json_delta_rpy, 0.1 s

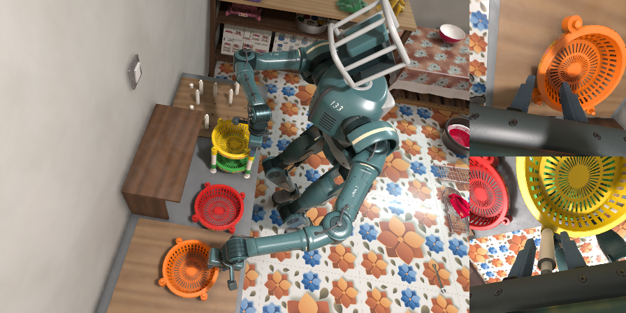R 386 27 212, 0 0 -100, -37 -93 0, 40. L 614 411 107, 22 -7 -97, 91 -33 23, 40. Base. Camera 714 675 1219, -20 -52 -83, -96 25 8

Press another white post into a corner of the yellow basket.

{"right": {"position": {"x": -0.2, "y": 0.0, "z": 1.8}}}
